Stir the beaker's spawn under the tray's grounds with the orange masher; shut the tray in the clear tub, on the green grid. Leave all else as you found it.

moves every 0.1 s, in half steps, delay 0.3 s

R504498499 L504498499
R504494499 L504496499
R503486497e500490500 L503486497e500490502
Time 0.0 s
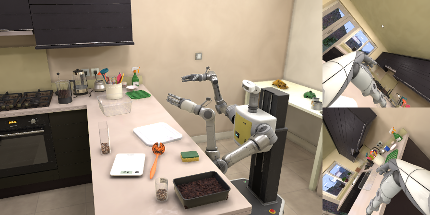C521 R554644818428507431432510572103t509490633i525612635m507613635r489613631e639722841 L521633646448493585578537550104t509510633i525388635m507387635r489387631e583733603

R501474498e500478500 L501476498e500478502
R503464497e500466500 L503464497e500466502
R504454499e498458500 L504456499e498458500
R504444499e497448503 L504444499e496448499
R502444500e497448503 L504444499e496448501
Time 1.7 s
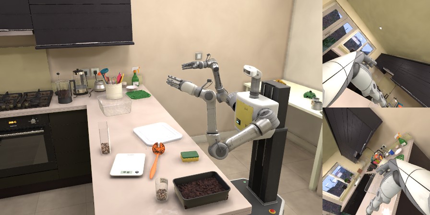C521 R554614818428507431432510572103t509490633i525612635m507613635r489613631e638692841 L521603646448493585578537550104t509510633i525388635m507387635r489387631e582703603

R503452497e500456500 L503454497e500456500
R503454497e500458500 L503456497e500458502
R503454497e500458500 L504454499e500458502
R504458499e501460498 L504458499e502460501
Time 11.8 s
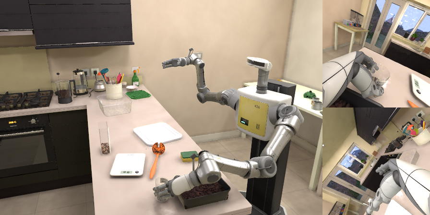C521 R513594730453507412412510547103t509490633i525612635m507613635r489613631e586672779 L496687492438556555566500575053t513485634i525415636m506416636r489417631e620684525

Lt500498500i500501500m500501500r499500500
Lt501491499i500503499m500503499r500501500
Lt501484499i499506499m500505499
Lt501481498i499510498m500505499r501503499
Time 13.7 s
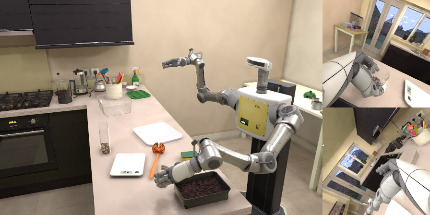C521 R513594730453507412412510547103t509490633i525612635m507613635r489613631e587672779 L497668492438556555566500575049t513484634i525420635m506418635r489421631e618675522

L604482488469496481500t501481497
L604482488469496481500t501481497r500502500
L602482490468498479500t501481497
L604484490468498479500t501481497
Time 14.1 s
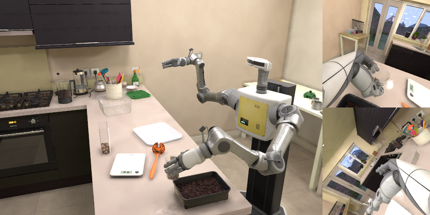C521 R513594730453507412412510547103t509490633i525612635m507613635r489613631e586672779 L510658489441567545565506576049t513484634i525420635m506418635r489421631e626674515

L604484488468498479500t501481497
L604486488468496479500t501481497
L602486488468496479500t501481497r500503499
L598486489471496480500t501481497
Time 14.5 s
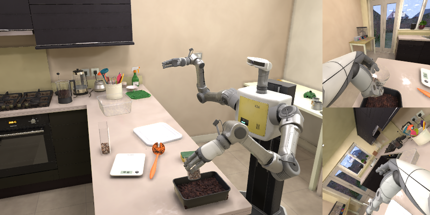C521 R513594730453507412412510547103t509490633i525612635m507613635r489613631e587672779 L531655486450583526564514576049t513484634i525420635m506418635r489421631e639674507

L580488491476498485500t501481497
L556492495483500488500t501481497r500502500
L530498497t501481497
Lt501481497
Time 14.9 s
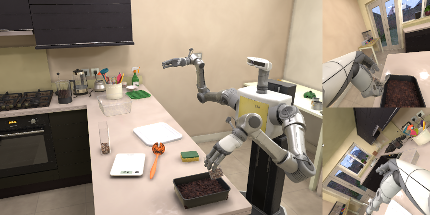C521 R513594730453507412412510547103t509490633i525612635m507613635r489613631e586672779 L551652483462592505563523574049t513484634i525420635m506418635r489421631e653672501

L504500499t501481497
Lt501481497
Lt501481497
Lt501481497
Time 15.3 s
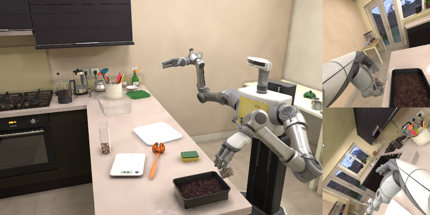C521 R513594730453507412412510547103t509490633i525612635m507613635r489613631e586672779 L559652482467594497564525572049t513484634i525420635m506418635r488421631e658670499

L502500500498500499500t501481497
L502504500493500496500t501481497
L500510502488498493500t500481497
L499518506480498486500t500481497
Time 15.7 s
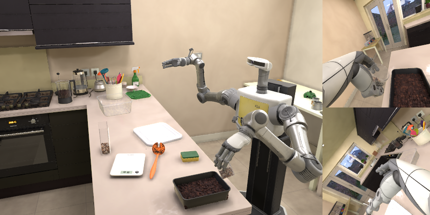C521 R514594730453507412412510547103t509490633i525612635m507613635r489613631e586672779 L559652482467594498565525572049t513484634i525420635m506418635r488421631e658670499

L496526509473500482500t500481497
L496530509468500479500t500481497
L496532507466500477500t500481497
L496532507466500477500t500481497
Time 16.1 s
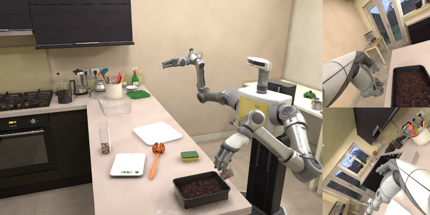C521 R514594730453507412412510547103t509490633i525612635m507613635r489613631e586672779 L559654482472595489565527571049t513484634i525420635m506418635r488421631e658670499

L496532507468500477500t500481497
L498534509468500477500t500481497
L498532509468500477500t500481497e488492501
L496532509466500477500t500481497
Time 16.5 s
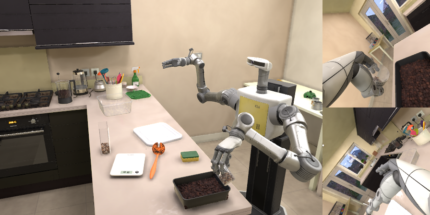C521 R513594730453507412412510547103t509490633i525612635m507613635r489613631e586672779 L558661483487594467570532564049t513484634i525420635m506418635r488421631e656669499

L496528507468500477500t500481497
L494524510468500477500t500481497
L494516510468500479500t500481497
L495512512471502480500t500481497
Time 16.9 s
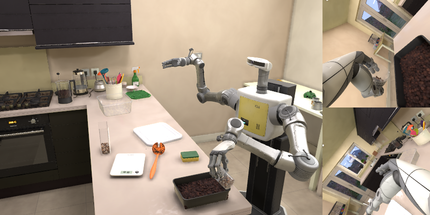C521 R513594730453507412412510547103t509490633i525612635m507613635r489613631e586672779 L557667484502584446575534556049t513484634i525420635m506418635r488421631e653668500

L494506508475500483500t500481497
L491504504483500488500t501480497m500506499
L488502503488500491500t501480497
L490498500490500492500t501481497
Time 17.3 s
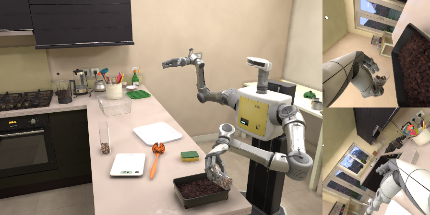C521 R513594730453507412412510547103t509490633i525612635m507613635r489613631e586672779 L556671485514568428581534548049t513484634i525420635m506418635r488421631e648667501

L490498500490500494500t501481497
L490498500491500496500t501480497
L488498501490500494500t501480497
L487498499492500494500t501480497
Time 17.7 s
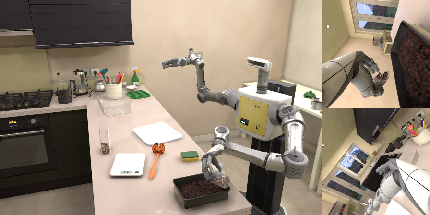C521 R513594730453507412412510547103t509490633i525612635m507613635r489613631e586672779 L553671486519559422583533545049t513484634i525420635m507418636r488421631e644667503

L487498499492500494500t501480497
L489498498491500496500t501480497
L490498500491502496500t501480497
L490498500490502494500t501480497
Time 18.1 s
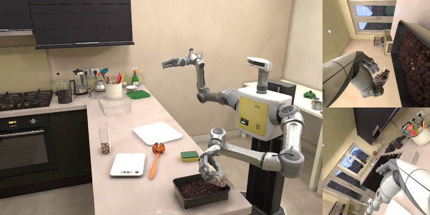C521 R513594730453507412412510547103t509490633i525612635m507613635r489613631e586672779 L550671486521553418585532543049t513484634i525420635m507418636r488421631e641666504

L490496500490500494500t501480497
L488498501490500494500t501480497e483490506
L488498501492500494500t501480497
L489498498492500494500t501480497
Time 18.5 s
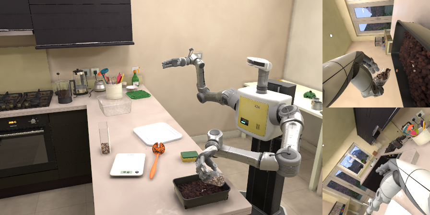C521 R513594730453507412412510547103t509490633i525612635m507613635r489613631e586672779 L548670485523547415586531540049t513484634i525420635m507418636r488421631e638665505

L489498498493500496500t501480497
L490498500491500496500t501480497
L490498500490500494500t501480497
L492498500490500494500t501480497
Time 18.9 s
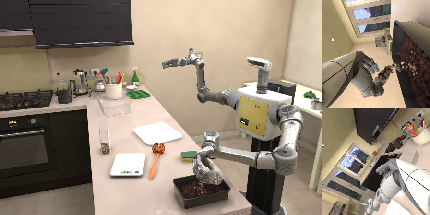C521 R513594730453507412412510547103t509490633i525612635m507613635r489613631e586672779 L545670485525540412587530539049t513484634i525420635m507418636r488421631e635663506

L492498500492502494500t501480497
L494498501492502494500t501480497
L497498503493500496500t501480497
L500500502491500496500t501480497
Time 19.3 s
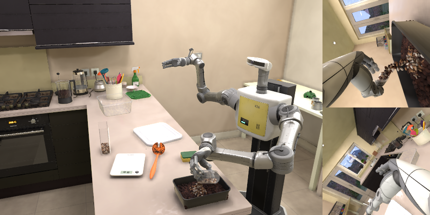C521 R513594730453507412412510547103t509490633i525612635m507613635r489613631e586672779 L542670485527533410588529537049t513484634i525420635m507418636r488421631e632663507

L500500502490500494500t501480497
L502498501492500494500t501480497
L503498503493500496500t501480497
L505498505493500496500t501480497
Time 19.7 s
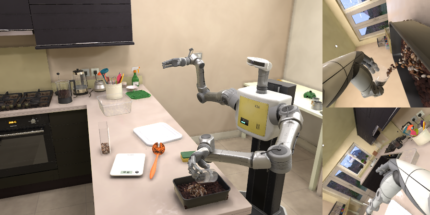C521 R513594730453507412412510547103t509490633i525612635m507613635r489613631e586672779 L541669486527527408590527535049t513484634i525420635m507418636r488421631e631663508

L507500504490500494500t501480497
L507500504492500494500t501480497
L505500503493500496500t501480497
L505498503t501480497
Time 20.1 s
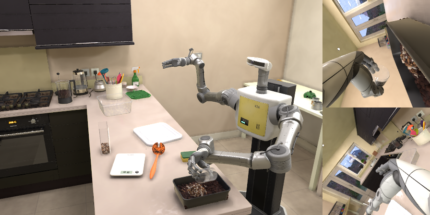C521 R513594730453507412412510547103t509490633i525612635m507613635r489613631e586672779 L541669486528521406591526533049t513484634i525420635m507418636r488421631e630663509

L504498501498500499500t501480497
Lt501480497
Lt501480497
Lt501480497
